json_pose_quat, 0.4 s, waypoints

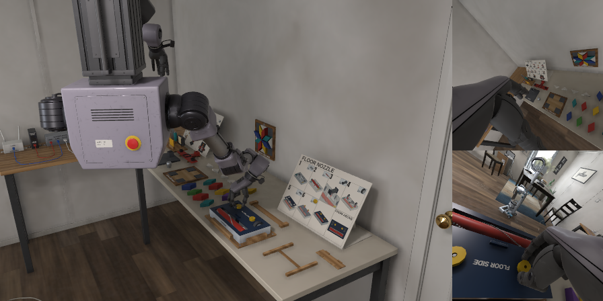R 472 -369 75, 0 2 -100, -15 99 2, 21, tips 15 26 124, 22 62 125, 5 62 125, -12 43 56, -28 40 51. L 643 -31 668, 0 0 -100, -100 0 0, 96, tips 15 12 123, 26 -105 124, 5 -106 125, -16 -106 122, -40 -102 103. Base. Camera -1198 -352 967, 94 2 -35, 1 -100 -2
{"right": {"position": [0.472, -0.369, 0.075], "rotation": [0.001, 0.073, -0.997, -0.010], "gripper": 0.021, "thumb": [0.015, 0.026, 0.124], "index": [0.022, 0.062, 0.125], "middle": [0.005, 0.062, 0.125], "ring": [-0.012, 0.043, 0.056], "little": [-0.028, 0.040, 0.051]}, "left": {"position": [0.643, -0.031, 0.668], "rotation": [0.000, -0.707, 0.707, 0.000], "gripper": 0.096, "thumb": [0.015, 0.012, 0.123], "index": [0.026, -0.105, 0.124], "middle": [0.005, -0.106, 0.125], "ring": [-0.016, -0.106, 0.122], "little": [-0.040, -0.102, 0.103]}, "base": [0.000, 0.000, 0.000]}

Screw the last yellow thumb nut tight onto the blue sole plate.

{"right": {"position": [0.472, -0.369, 0.069], "rotation": [0.000, 0.073, -0.997, -0.010], "gripper": 0.005, "thumb": [0.016, 0.038, 0.122], "index": [0.022, 0.056, 0.123], "middle": [0.005, 0.057, 0.123]}}
